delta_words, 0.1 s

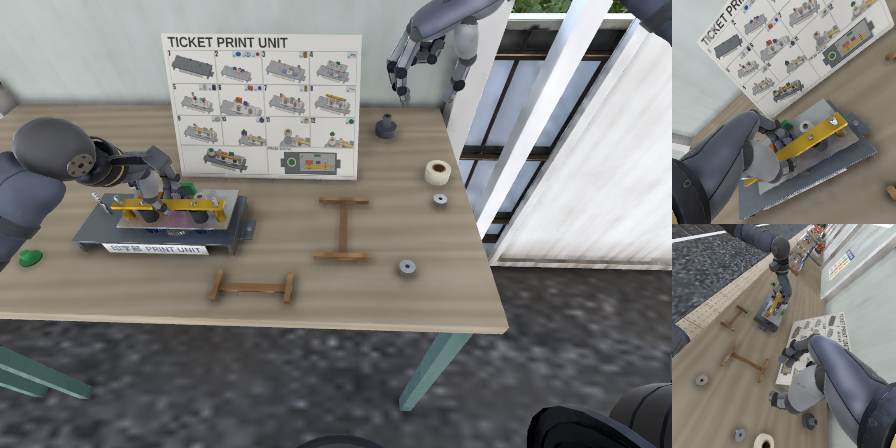R 127 234 441, 0 100 0, -99 0 11, 45, tips 15 17 124, 23 76 125, 7 76 125, -10 41 66, -21 39 60. L -310 426 413, -1 100 0, -3 0 -100, 17, tips 16 -30 124, 24 -62 125, 6 -62 125, -10 -43 56, -22 -41 51. Base. Head -14 50. Camera 1377, -1 77 64, 100 1 0

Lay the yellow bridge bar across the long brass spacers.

R right 0 open 1t500501500i500500500m500500500r500500500l500500500 L right 0 tipaway 0 close 14t501495499i500503499m500502499r500500500l501500500 B500500500 E501500
